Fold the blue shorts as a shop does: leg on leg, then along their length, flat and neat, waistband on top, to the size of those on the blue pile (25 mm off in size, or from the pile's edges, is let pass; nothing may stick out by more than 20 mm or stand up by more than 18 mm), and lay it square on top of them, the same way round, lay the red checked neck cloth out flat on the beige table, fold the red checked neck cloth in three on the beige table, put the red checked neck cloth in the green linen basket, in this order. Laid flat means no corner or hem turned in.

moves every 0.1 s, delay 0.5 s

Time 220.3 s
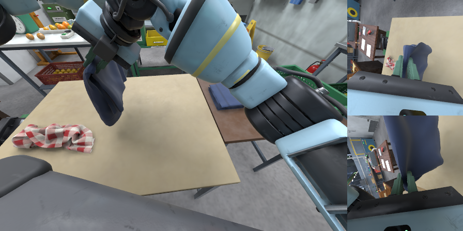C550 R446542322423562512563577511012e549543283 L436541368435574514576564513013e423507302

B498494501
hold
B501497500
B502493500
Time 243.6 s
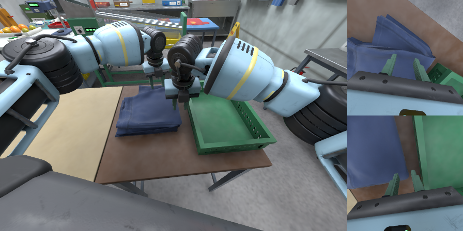C550 R506590330499599512600500509032e571545282 L477596373497600508590500543046e428538311

hold
hold
L500504500
L500506499
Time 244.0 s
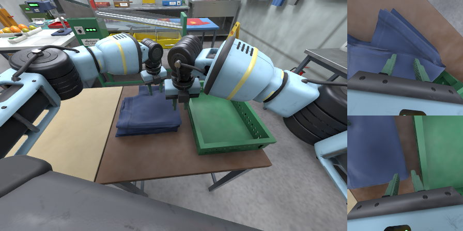C550 R506590330499599512600500509032e571545282 L475604372497600506588499547046e427541311

L500507499
L499508500
hold
L500509499
hold
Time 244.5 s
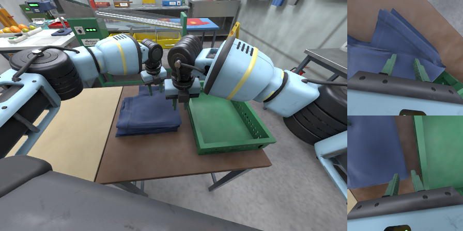C550 R506590330499599512600500509032e571545282 L475605373497600506588499547046e427542311

hold
L499510500
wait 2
L497492498499500501500
L494477495
L489477493
L483488490
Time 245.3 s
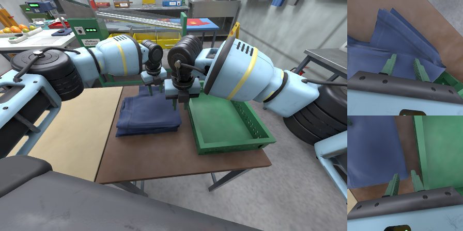C550 R506590330499599512600500509032e571545282 L475605373497600507588499547046e427542312

L474497486
L466499484e461495491
L462499482e459493488
L464500482499500500500e463497487
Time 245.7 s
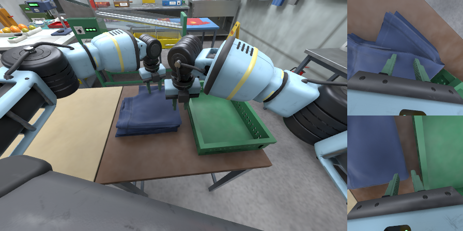C550 R506590330499599512600500509032e571545282 L473598371497600506588500547046e423539311

L470500486
L477504489
L485516493
L492527496
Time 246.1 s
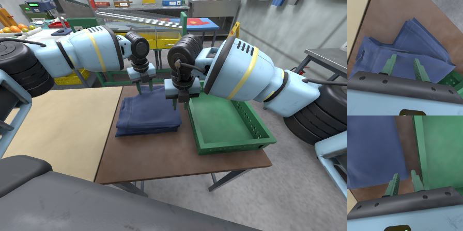C550 R506590330499599512600500509032e571545282 L459597364497600506588500547046e407536307

L496522498
L499508499
L499504499
hold
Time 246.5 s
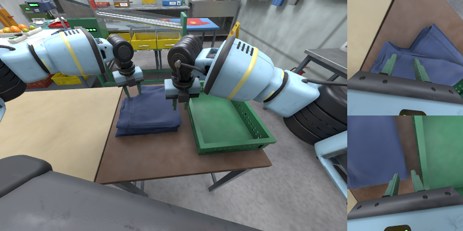C550 R506590330499599512600500509032e571545282 L449600359497600506588500547046e397538303

hold
L499506499
L499507500
L499508500
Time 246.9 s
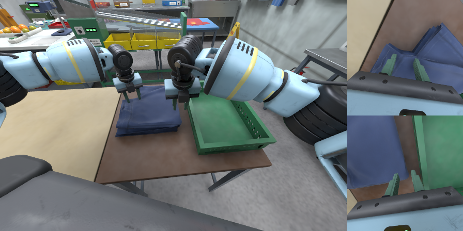C550 R506590330499599512600500509032e571545282 L448604359497600506588500547046e396540302

hold
L499509499
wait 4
L499496501
L499482503498501502500
L499473504499501502500
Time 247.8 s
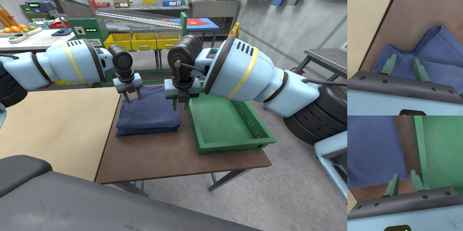C550 R506590330499599512600500509032e571545282 L448605359498600507588499547046e395540302

L500471504
L500483502500500501500
L500494501
L500500500
hold
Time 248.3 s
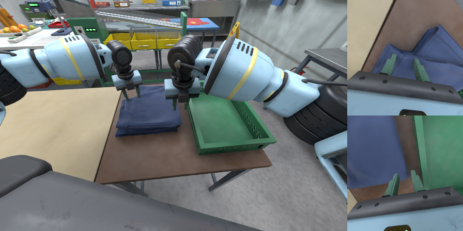C550 R506590330499599512600500509032e571545282 L448598359496600505589501546046e396538302

R499500499500500500524 L501500502
R493501496498500500500 L506500516500505500500
R487502492497500499500 L512501530500510500500
R485504491496500499500 L514502534500512500500e534500513
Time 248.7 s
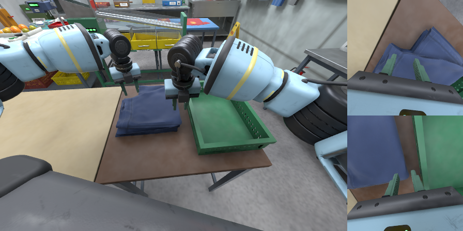C550 R506590330499599512600500509032e571545282 L448594360495600505589502546046e397536302

R487506492496500500500 L513502531501512500500
R488507492496500500500 L511502527501512499500
R489509492496500499500 L510505523501512499500
R490509494497500499500 L508504519502511500500
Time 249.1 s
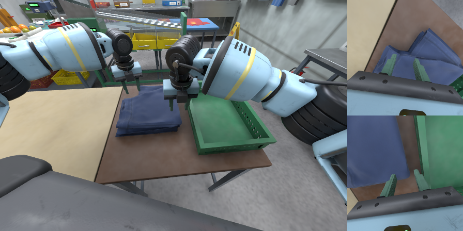C550 R503590328499599510600500509056e569545283 L451594367496600505592502540046e403537305

R492511495497500500500 L506505515501511500500
R494513497497500500500 L505507510501509500500
R495516498498500500500 L504512506501507500500
R496521499 L502519503
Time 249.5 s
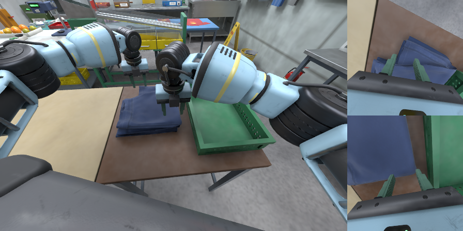C550 R498594325500600504600500509056e563547283 L455596379498600507597500523046e416539310

R497524499 L500524501
R499516499 L500517500
hold
L500500500
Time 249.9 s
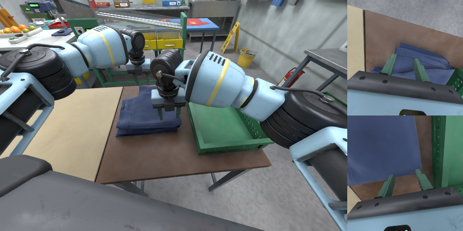C550 R495600323500600500600500509056e560550283 L458599383499600508600500510046e422542311

hold
R500502501
hold
R500503500 L500502500
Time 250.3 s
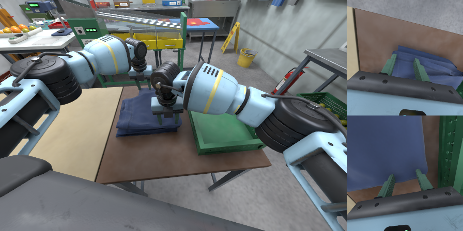C550 R494606323500600500600500509056e560554283 L458606384499600509600500509046e423545311

R500505500 L500505501
R501506500 L500506501
R501506500 L500507501
R500507501 L500508501
R500507501 L500509501
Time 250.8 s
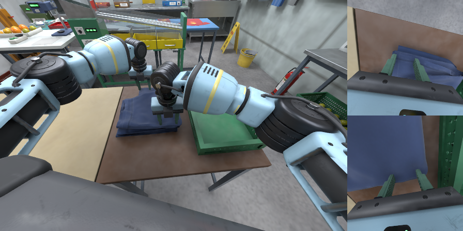C550 R494606323500600500600500509056e560554283 L458606384499600509600500509046e423545311

R500507501 L500510501
R500508501
hold
hold
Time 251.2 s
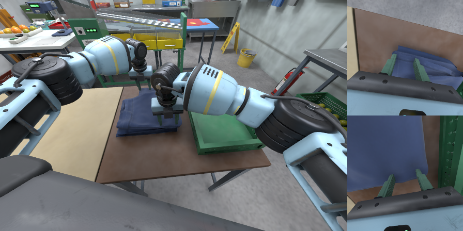C550 R494607323500600501600500509056e560554283 L458606384499600509600500509046e423546312

R502489501 L502494500
R504472501498500501500 L505479500499500500500
R508465501 L509478499500498499500
R512468498 L514486497500496499500
R519473497 L521496497500494500500
R526477497 L528499498500493500500
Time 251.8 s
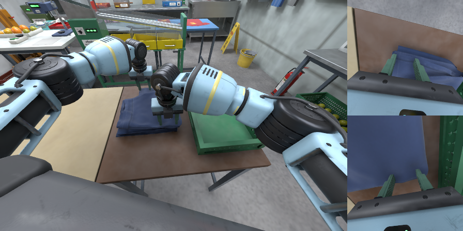C550 R495605323500600500600499509056e560553283 L458605384499600508600500509046e423546311

R533480496 L535501497500493501500
R537482494e534488494 L537500496500493501500
R540482493e536483492 L537500496500493500500
R539483492e536485489 L534500497500492500500
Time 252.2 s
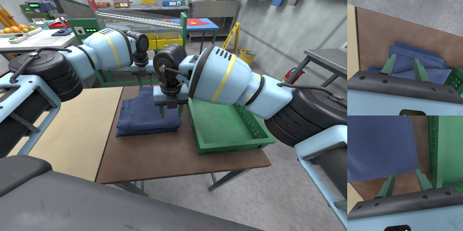C550 R500592323499600499600501509056e565547283 L464599383499600508599500514046e427543312

R536481490e533487488 L528500498501492500500
R533481488e529481487 L522502499501493500500
R529480485e529480485 L514515500
R524479483 L509523501
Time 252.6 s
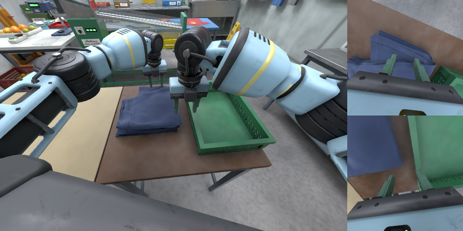C550 R515583320499600499600501509056e579540280 L479598381498600508597500525046e440543311

R515489488 L503521500
R505496496 L501507501
hold
hold
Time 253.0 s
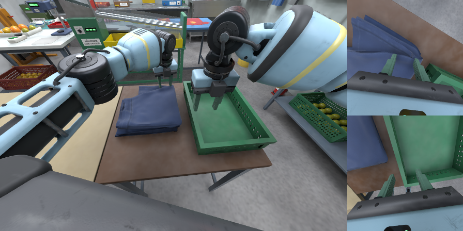C550 R529574315499600500600501509056e593533274 L489600381497600508594500534046e452544310

hold
hold
R500500502
hold
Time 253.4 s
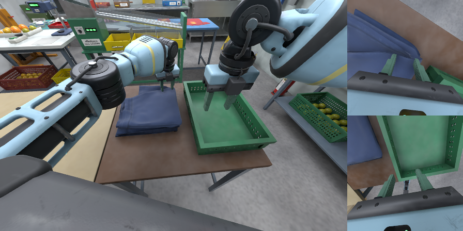C550 R533571311499600499600501509056e597531272 L490605381497600508594500534046e455547309

hold
hold
hold
L500506500
L501508500
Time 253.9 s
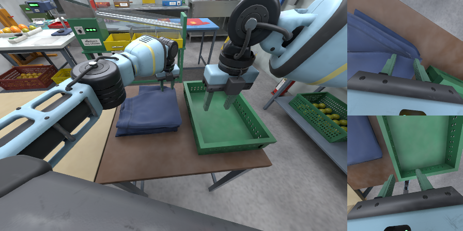C550 R533571312499600499600501509056e597531272 L490605381497600508594500534046e455547309

hold
L501508501
L501509501
hold
L500509500
hold
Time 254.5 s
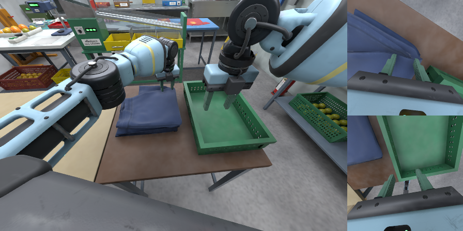C550 R533571312499600499600501509056e597531272 L490605381497600508594500534046e455547309

hold
hold
L499491499499500499514
L497475496
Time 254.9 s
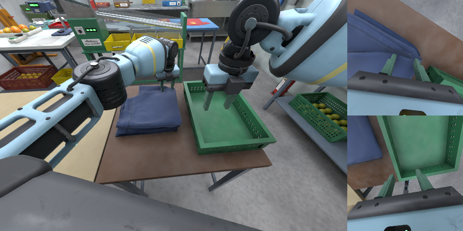C550 R533571312499600499600501509056e597531272 L490605381496600508594501534046e455547309

L494475493500501498500
L492487487500502499500
L491497479499503499500
L490500473498504499500e456495501
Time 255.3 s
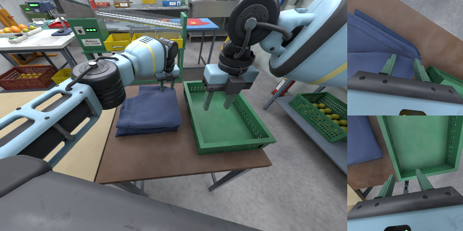C550 R533571312499600499600501509056e597532272 L490605381496600508594501534046e454546310

L488500466498505499500
L488499460498505500500
L487500456498505500500
L487500454498505500500
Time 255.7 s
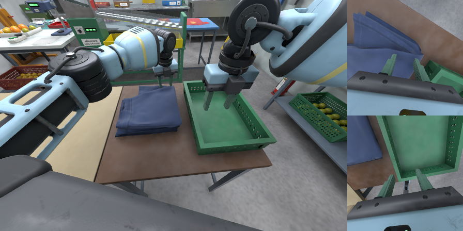C550 R533571312499600499600501509056e597531272 L487597376498600507595500532055e439542311

L486501453498504499500e462497491
L486500453497504499500
L486500454497505500500
L487500457498505500500
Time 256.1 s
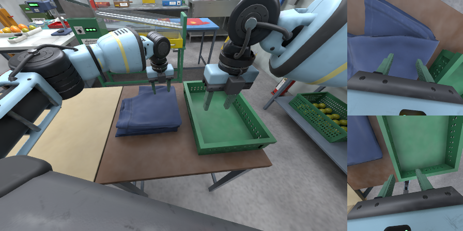C550 R533571312499600499600501509056e597531272 L482597361499600506597500525060e420541310

L489500463498505500500
L490500468498505500500
L491501475498504500500e485497493
L492504483498504500500
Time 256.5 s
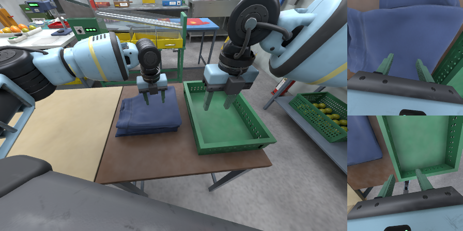C550 R533571312499600499600501509056e597531272 L476597341500600503598499519060e405541306

L494517489
L496529493
L498523497499500500500
L499509499
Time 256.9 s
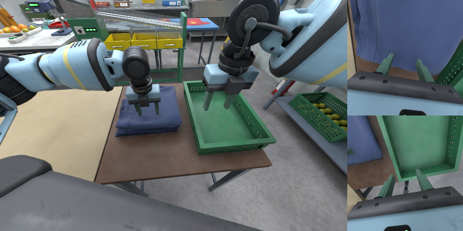C550 R533571312499600499600501509056e597532272 L472597325500600501599499512060e397541303

L499504499
hold
hold
L499506500
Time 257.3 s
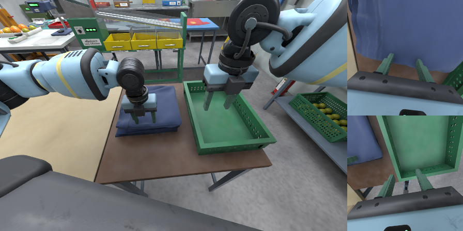C550 R533571312499600499600501509056e597531272 L469604321500600500600500509060e395544302

hold
L499507499
hold
L499508499499500500500
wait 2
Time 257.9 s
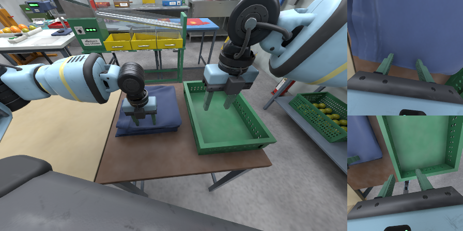C550 R533571312499600499600501509056e597531272 L469605321501600500600499509060e395544302

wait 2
L496489501499495501490
L492473502498490501490
L492476503499487501493
L492489502500485501496
L491497502500484500500
L491499503500484500500
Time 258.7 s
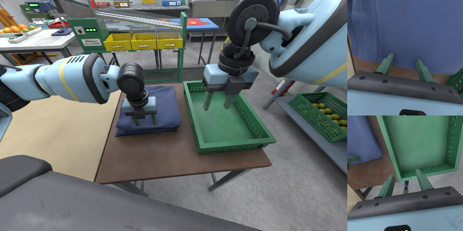C550 R533571312499600499600501509056e597532272 L469604321501600500600499510059e395544302

L491500503500483500500e494496496
L491500502500483500500
L490499503500483500500
L489500503500484501500
